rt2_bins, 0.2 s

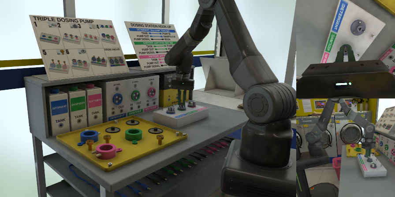R 450 -374 93, 0 0 -100, 99 16 0, 12. Base. Camera 93 826 418, 40 -88 -24, -91 -42 1

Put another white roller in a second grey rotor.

0 128 128 125 128 128 129 255 128 128 128
